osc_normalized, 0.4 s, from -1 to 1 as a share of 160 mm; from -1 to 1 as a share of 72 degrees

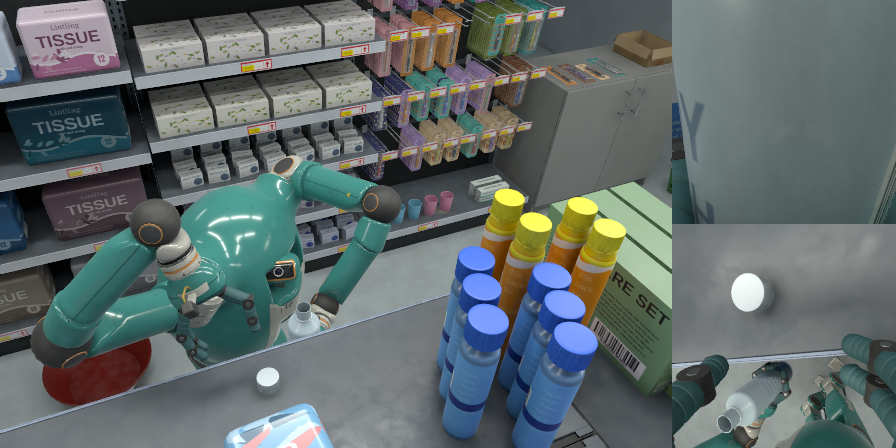R 246 -411 1344, 40 0 -92, -73 -60 -32, 78, tips 0 -48 146, 12 47 147, -12 47 147. L 289 -247 1028, 18 -98 2, -98 -18 3, 13, tips 0 19 143, 12 -10 142, -12 -12 143. Camera 641 -889 2078, -30 71 -64, 92 39 1

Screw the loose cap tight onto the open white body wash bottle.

[0.226, -0.058, -0.062, -0.041, 0.140, 0.128, -0.24, 0.000, 0.000, 0.000, 0.000, 0.000, 0.000, 0.000, 0.000, 0.000, 0.000, 0.000, 0.000, 0.000, 0.000, 0.000, 1.00, 0.000, 0.000, 0.000, 0.000, 0.000, 0.000, 0.000, 0.000, 0.000]
